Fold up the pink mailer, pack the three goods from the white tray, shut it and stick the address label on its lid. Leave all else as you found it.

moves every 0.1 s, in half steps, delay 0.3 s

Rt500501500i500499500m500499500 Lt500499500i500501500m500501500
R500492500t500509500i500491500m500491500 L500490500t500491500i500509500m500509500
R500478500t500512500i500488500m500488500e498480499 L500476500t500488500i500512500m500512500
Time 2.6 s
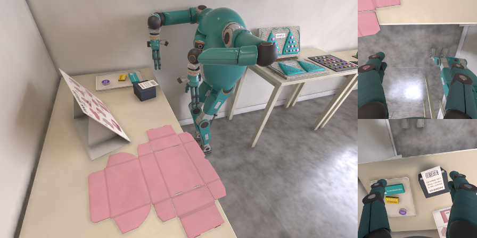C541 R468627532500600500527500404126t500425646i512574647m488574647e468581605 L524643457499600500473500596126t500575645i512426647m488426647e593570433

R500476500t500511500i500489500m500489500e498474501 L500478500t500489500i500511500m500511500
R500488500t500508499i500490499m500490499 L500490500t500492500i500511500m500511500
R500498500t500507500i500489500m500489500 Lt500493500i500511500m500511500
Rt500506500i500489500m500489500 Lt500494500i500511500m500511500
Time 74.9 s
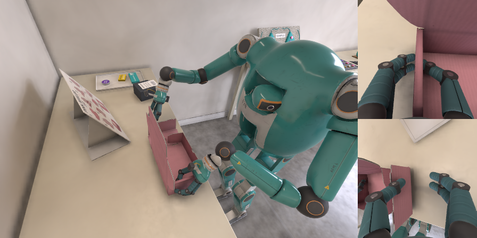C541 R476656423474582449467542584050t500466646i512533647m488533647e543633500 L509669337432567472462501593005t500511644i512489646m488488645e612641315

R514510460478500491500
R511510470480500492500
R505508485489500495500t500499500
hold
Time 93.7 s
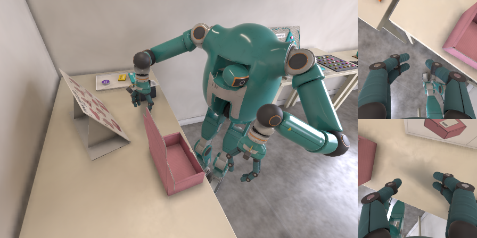C541 R461641430494600493422500562066t500458646i512540647m488541647e460609504 L563641340481595476422500562032t500526645i512476646m488476646e642617358

B499486516
B500490511
B500494506
hold
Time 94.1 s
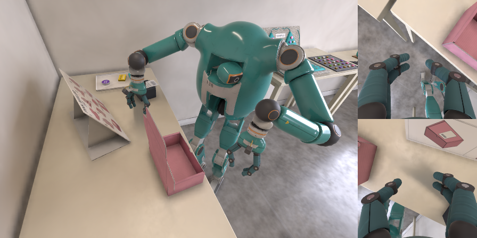C541 R457642428494600492417500556066t500458646i512540647m488541647e450609501 L565641345483595475417500556032t500526645i512476646m488476646e643617369

hold
hold
hold
hold
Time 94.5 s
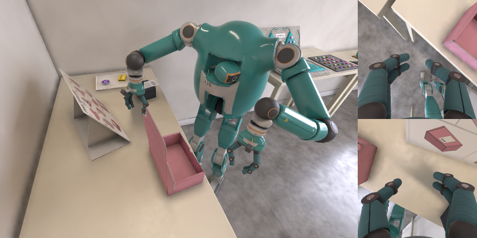C541 R455642427495600492416500554066t500458646i512540647m488541647e447609500 L565641347483595474416500554032t500526645i512476646m488476646e642617372

R492500525500494500500t500495500i500505500m500505500e488474534
R485500554502488501500e476446570
R478502579502482501500t500496500e481434597
R476504593502480499500
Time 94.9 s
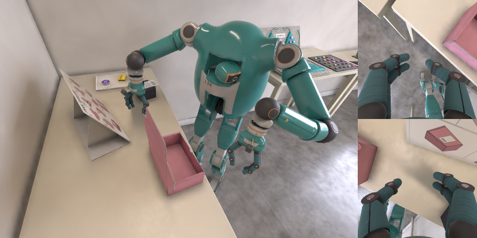C541 R456642427494600492416500554066t500458646i512540647m488541647e447609500 L566641347483595474416500554032t500526645i512476646m488476646e642617372

R473500601502478499500
R471502600502478499500
R472502598502478499500e527446604
R474502597502478499500e536462595
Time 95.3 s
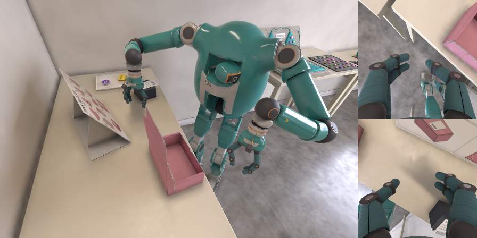C541 R451642443495600493410499544075t500454646i512545647m488545647e444597520 L566641347483595474416500554032t500526645i512476646m488476646e642617372

R475504595502478501500e546496589
R474504597502480501500e553514585
R473506601504480499500e556518578
R473506603504478501500
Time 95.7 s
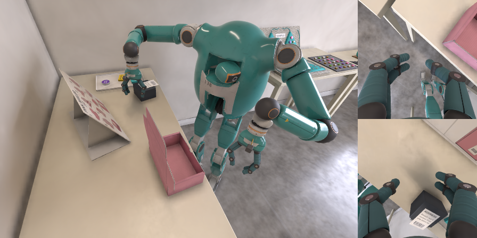C541 R446642462497600493404499530075t500453646i512545647m488545647e450586543 L566641347483595475416500554032t500526645i512476646m488476646e642617372

R475506603504478501500
R477506604504478501500
R477508602504478501500
R478510600504478501500
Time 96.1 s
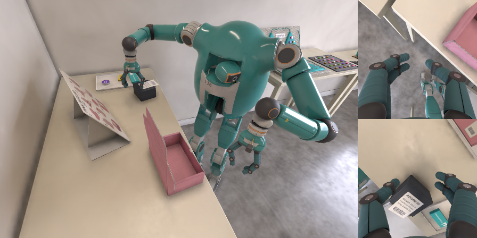C541 R440643486498600494401499511075t500453646i512545647m488545647e462590561 L566641347483595474416500554032t500526645i512476646m488476646e642617372

R480510600504476499500
R480510600504476499500
R480510600504478501500
R482510601504478501500
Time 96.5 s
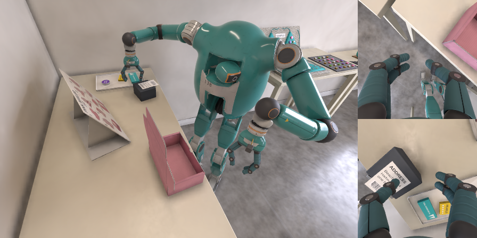C541 R435645508499600496400499495075t500453646i512545647m488545647e477592573 L566641347483595474416500554032t500526645i512476646m488476646e642617372

R482510601504478501500
R482510599504478501500
R484510587502480501500
R485508569502484501500
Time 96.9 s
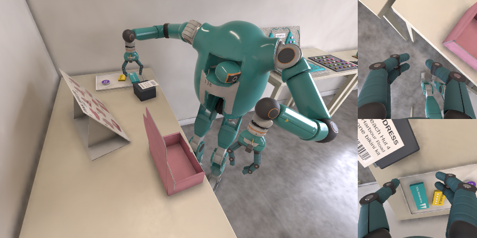C541 R431647531500600498403499477075t500453646i512545647m488545647e488592581 L566641347483595474416500554032t500526645i512476646m488476646e642617372

R491504541502490499500
hold
R500500500
hold
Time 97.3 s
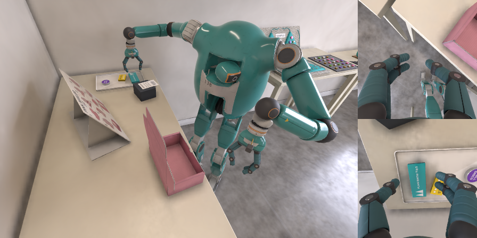C541 R427649550500600499407500464075t500453646i512545647m488545647e494590584 L566641347483595474416500554032t500526645i512476646m488476646e642617372

R500502500
R501518498
R500540494
R500558494
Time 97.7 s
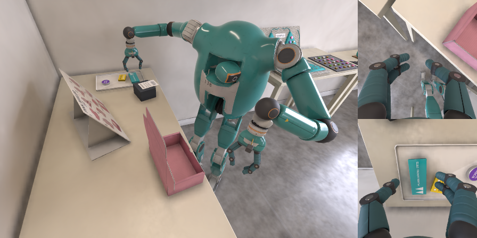C541 R427649552500600500408500462075t500453646i512545647m488545647e494590584 L566641347483595474416500554032t500526645i512476646m488476646e642617372

R500570492
R500562494499502502500
R501546498
R500534500500500500500
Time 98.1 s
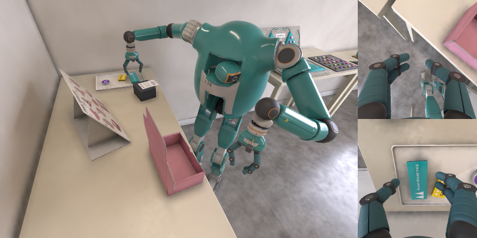C541 R427656551501600500407501462075t500453646i512545647m488545647e494593583 L566641347483595474416500554032t500526645i512476646m488476646e642617372

R500524500
R501514498
hold
hold
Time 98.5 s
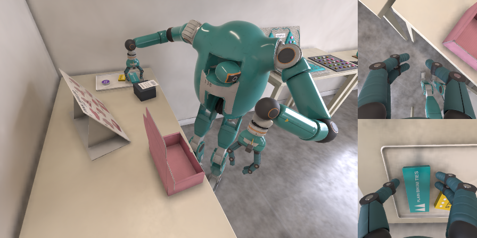C541 R427668550500600500407500463075t500453646i512545647m488545647e494599582 L566641347483595474416500554032t500526645i512476646m488476646e642617372

hold
hold
R499500502
R499498502
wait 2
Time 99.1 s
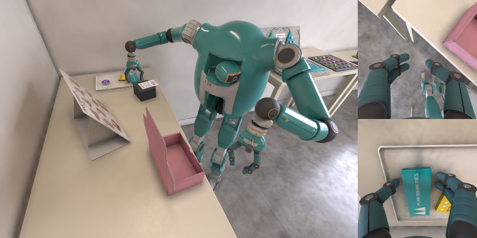C541 R427669550500600500407500463075t500453646i512545647m488545647e494599581 L566641347483595474416500554032t500526645i512476646m488476646e642617372

R500500500
hold
Rt500505500i500495500m500495500
hold
Rt500505500i500495500m500495500
Rt500505500i500495500m500495500
Rt500505500i500495500m500495500
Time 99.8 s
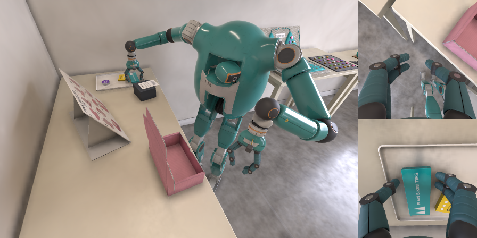C541 R427669550500600500407500463074t500454646i512545647m488545647e494599581 L566641347483595474416500554032t500526645i512476646m488476646e642617372

Rt500505500i500495500m500495500
Rt500505500i500495500m500495500
Rt500505500i500495500m500495500
Rt500501500i500499500m500499500
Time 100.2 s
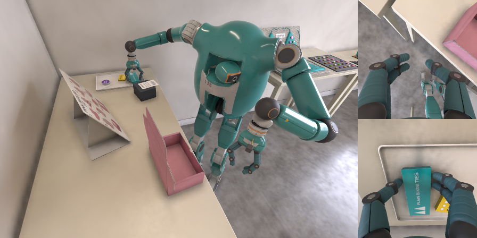C541 R427669550500600500407500463061t500461646i512538647m488538647e494599581 L566641347483595474416500554032t500526645i512476646m488476646e642617372

Rt500504499i500498499m500498499
Rt500507498i500495499m500495499
Rt500510498i500493499m500493499
hold
Ri500492499m500492499
hold
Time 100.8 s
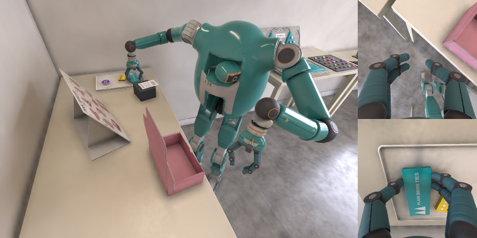C541 R427669550500600500407500463055t500464645i512535646m488536646e494599581 L566641347483595474416500554032t500526645i512476646m488476646e642617372

hold
R500480500
R500458500
R500438500
R500426500
R503422490
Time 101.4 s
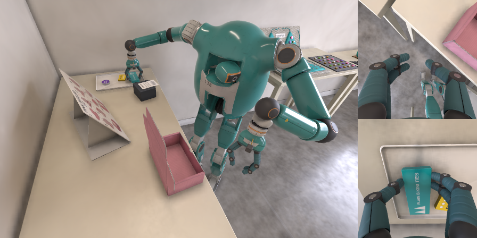C541 R427666550500600500407500463053t500464645i512535646m488535647e494599582 L566641347483595474416500554032t500526645i512476646m488476646e642617372

R505426476
R511446445
R516470415
R518488399e458492481
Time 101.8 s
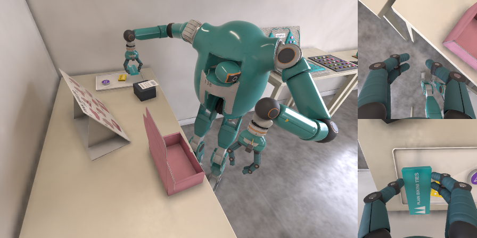C541 R427650549500600500407500463053t500464645i512535646m488535647e494592583 L566641347483595474416500554032t500526645i512476646m488476646e642617372

R520494395500498500500
R520494395
R522494396
R525496397
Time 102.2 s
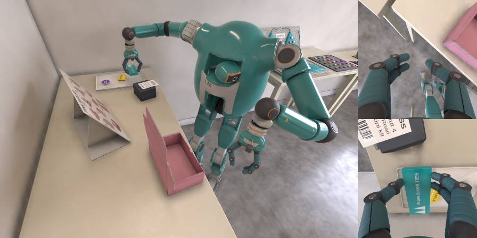C541 R430644533500600500407500463053t500464645i512535646m488535647e488589581 L566642347483595474416500554032t500526645i512476646m488476646e642617372

R528496396
R532496397
R536498398499498498500
R539500401
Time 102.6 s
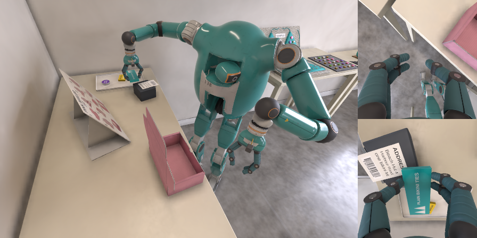C541 R435644510500600501408500462053t500464645i512535646m488535647e475588573 L566641347483595474416500554032t500526645i512476646m488476646e642617372

R542500404
R543500415
R539500426
R541502429e465536437
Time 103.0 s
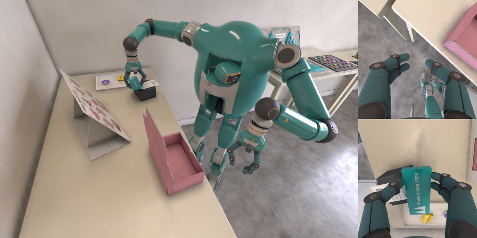C541 R444643485500600501408501461053t500464645i512534646m488535647e460582560 L566641347483595474416500554032t500526645i512476646m488476646e642617372

R547504422498498499500e468580427
R551504415e469574411
R554502412
R557500411
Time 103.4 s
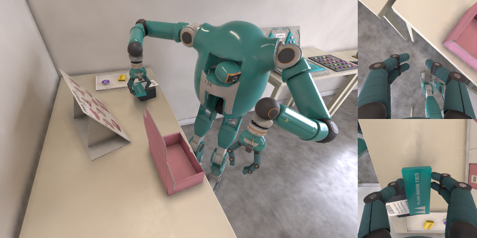C541 R453644469500600501408500461053t500464645i512534646m488535647e450580545 L566641347483595474416500554032t500526645i512476646m488476646e642617372

R561504410498498499500e485548385
R561504410e488520383
R559504411e494502383
R557500411e502496385
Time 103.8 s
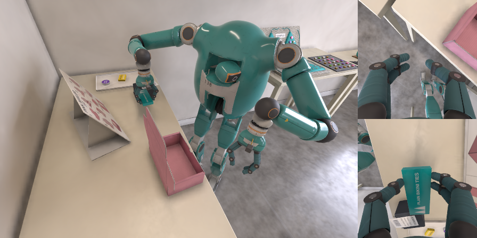C541 R465644449500600500408500461053t500464645i512534646m488535647e445596523 L566641347483595474416500554032t500526645i512476646m488476646e642617372

R555502408e510492386
R553504408500498500500e519500389
R552502407
R552504407
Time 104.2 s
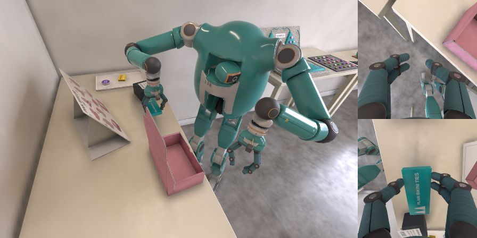C541 R478646430500600500408500460053t500464645i512534646m488535647e443598497 L566641347483595474416500554032t500526645i512476646m488476646e642617372

R546502403
R544502403
R543502402
R542500404
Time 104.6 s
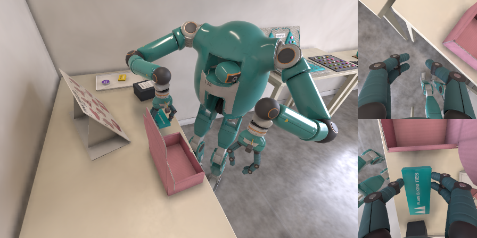C541 R489646409500600501409500460053t500464645i512534646m488535647e450600473 L566641347483595474416500554032t500526645i512476646m488476646e642617372

R543502402
R541502402498500499500
R541502402
R539502405
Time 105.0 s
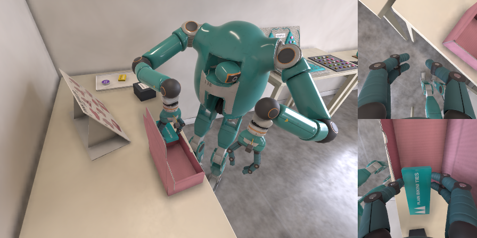C541 R499647387500600501409500460053t500464645i512534646m488535647e462599454 L566641347483595474416500554032t500526645i512476646m488476646e642617372

R533502420
R525502441
R511500470
hold
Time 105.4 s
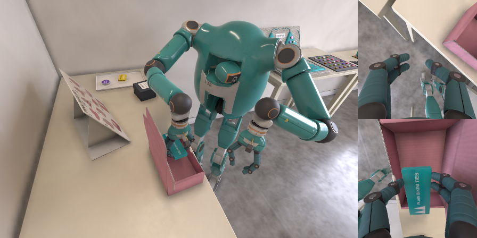C541 R507647366500600501409500460053t500464645i512534646m488535647e479595437 L566641347483595474416500554032t500526645i512476646m488476646e642617372

R498500499
hold
hold
R494518498
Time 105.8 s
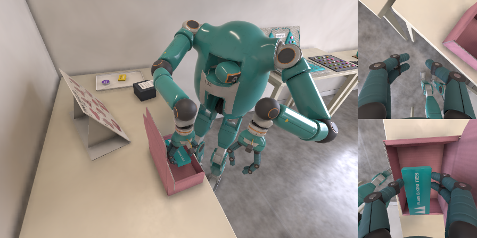C541 R510647361500600500409500460053t500464645i512534646m488535647e487592431 L566641347483595474416500554032t500526645i512476646m488476646e642617372

R489538496
R487556494
R488562492
R493560496
R494554498
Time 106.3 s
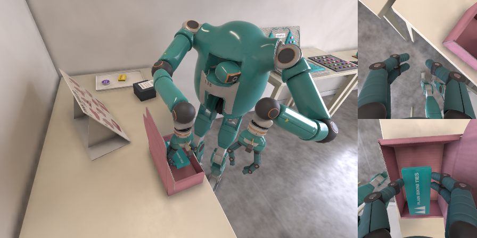C541 R508652360500600500408500460053t500464645i512534646m488535647e488594432 L566641347483595474416500554032t500526645i512476646m488476646e642617372

R498544499500500500500
R498534499
R500522500
R500514500
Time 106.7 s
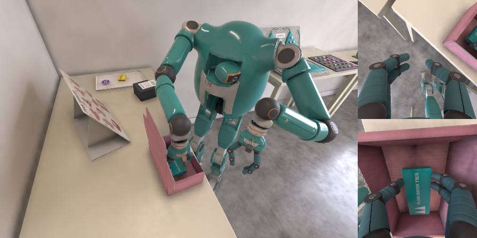C541 R507665359500600500409500459053t500464645i512534646m488535647e491599432 L566641347483595474416500554032t500526645i512476646m488476646e642617372

hold
hold
hold
Rt500505500i500497500m500497500
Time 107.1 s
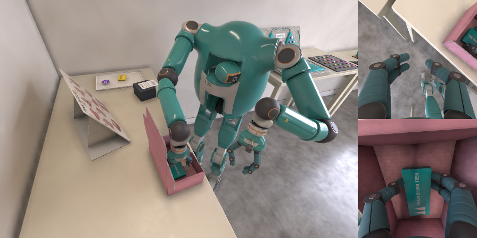C541 R506670359500600500409500460053t500464645i512534646m488535646e494601432 L566641347483595474416500554032t500526645i512476646m488476646e642617372

Rt500499500i500499500m500499500
Rt500499500i500502500m500502500
Rt500497500i500503500m500503500
R500502500t500497500i500504500m500504500
Rt500495500i500505500m500505500
hold
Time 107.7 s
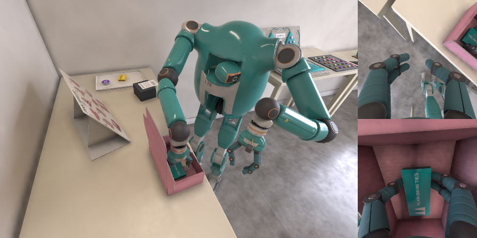C541 R506670359500600500409500460057t500462645i512536646m488536646e494601432 L566642347483595475416500554032t500526645i512476646m488476646e642617372

Ri500503500
hold
hold
hold
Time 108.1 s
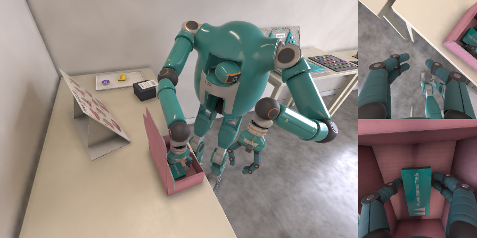C541 R506670359500600500409500460066t500458645i512541646m488541646e494601432 L566641347483595474416500554032t500526645i512476646m488476646e642617372

hold
R500480500e492484498
R502456501e484476497
R504432501e477472499
R507424511e470474501
R503422532e449480518
R494436559e431494535
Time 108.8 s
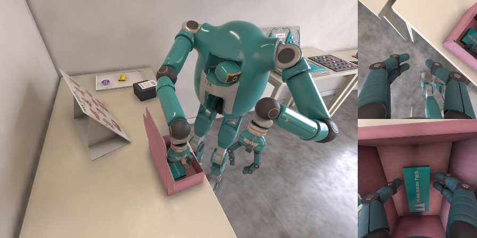C541 R506665359500600500409500460067t500457645i512541646m488541646e492598432 L566641347483595474416500554032t500526645i512476646m488476646e642617372

R477466581e419512553
R465488594
R459498600
R457500600
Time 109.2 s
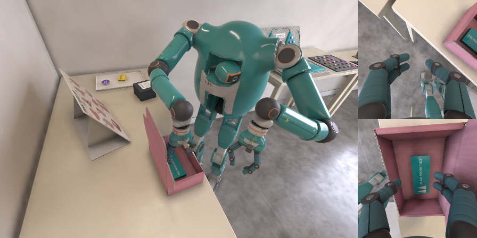C541 R507650366500600499408500460067t500457645i512541646m488541646e481595436 L566641347483595474416500554032t500526645i512476646m488476646e642617372

R457500600
R459500600
R459500600
R457500598e450496589
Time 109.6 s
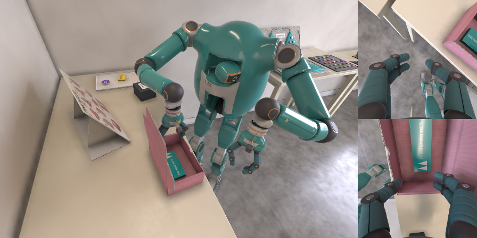C541 R499648387500600499409500460067t500457645i512541646m488541646e463599452 L566641347483595474416500554032t500526645i512476646m488476646e642617372

R456498597
R454496597502502501500
R449496591502504501500
R443496589502506499500
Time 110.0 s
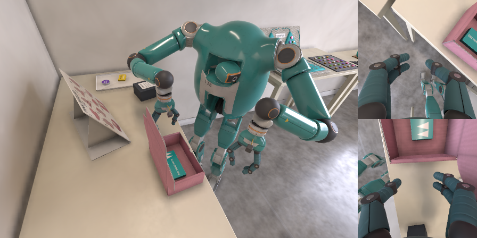C541 R491648406500600499409500460067t500457645i512541646m488541646e451601471 L566641347483595475416500554032t500526645i512476646m488476646e642617372

R441496589501506498500
R441494589500506500500
R441494589502506501500
R442496587502506501500
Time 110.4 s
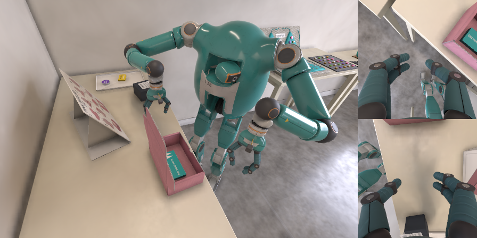C541 R478646429500600500407500462067t500457645i512541646m488541646e443597494 L566641347483595474416500554032t500526645i512476646m488476646e642617372

R442496587500506500500
R441494589500504500500
R441494589500506500500
R441496589500506500500
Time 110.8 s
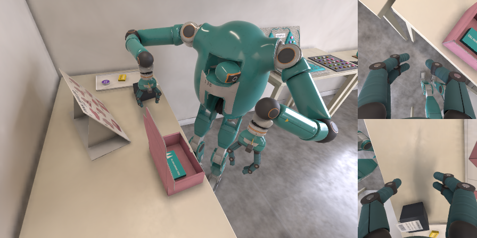C541 R466645449500600500406500466067t500457645i512541646m488541646e442585519 L566641347483595475416500554032t500526645i512476646m488476646e642617372

R441496589501506498500
R443496589502506499500
R443498589502506501500e552390508
R443500589499506502500
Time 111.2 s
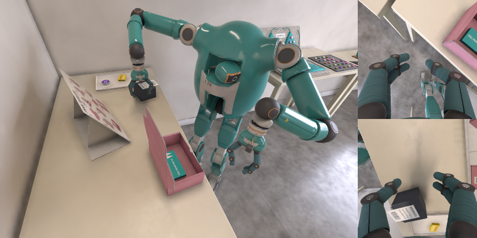C541 R453644469500600500405500470067t500457645i512541646m488541646e449561539 L566641347483595474416500554032t500526645i512476646m488476646e642617372

R443500591498506501500
R445502592500506500500
R447504592502506501500
R448508593500506500500
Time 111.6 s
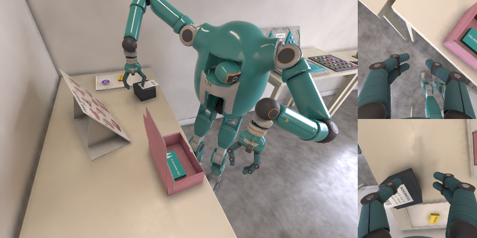C541 R441644488500600500403500474067t500457645i512541646m488541646e460536541 L566642347483595475416500554032t500526645i512476646m488476646e642617372

R449508591500504500500
R448508593502504501500
R448510593502506501500
R450510594500506500500
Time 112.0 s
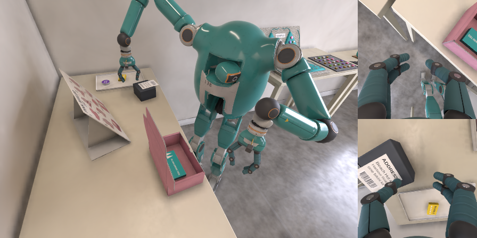C541 R429644509500600500402500479067t500457645i512541646m488541646e465530543 L566641347483595474416500554032t500526645i512476646m488476646e642617372

R450510594500506500500
R451510592500504500500
R450510594502504501500
R452510590502506501500
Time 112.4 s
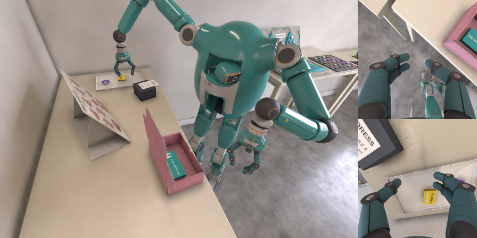C541 R417646530500600500401500484067t500457645i512541646m488541646e465533546 L566641347483595474416500554032t500526645i512476646m488476646e642617372

R458508577
R467506559499504502500
R482504532
hold
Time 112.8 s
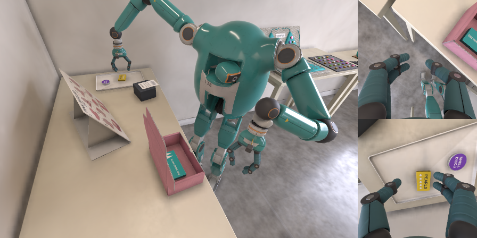C541 R407648550501600500401501488067t500457645i512541646m488541646e462540548 L566641347483595474416500554032t500526645i512476646m488476646e642617372

hold
hold
R498538508
R495574511
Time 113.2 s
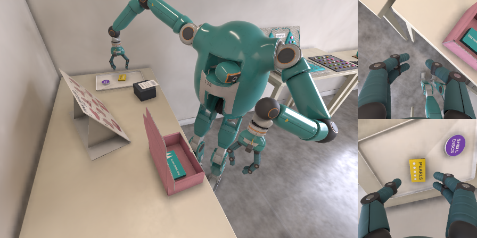C541 R402649558500600499401500490067t500457645i512541646m488541646e459544548 L566641347483595474416500554032t500526645i512476646m488476646e642617372

R495578509
R496560505
R499546502
R500536500
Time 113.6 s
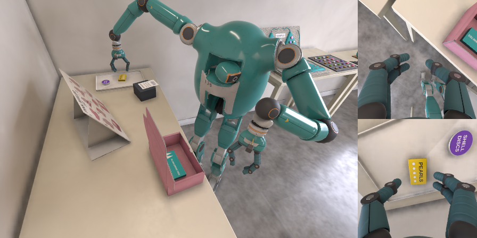C541 R402657559500600500401500490067t500457645i512541646m488541646e456550547 L566641347483595474416500554032t500526645i512476646m488476646e642617372

R500522500
hold
hold
hold
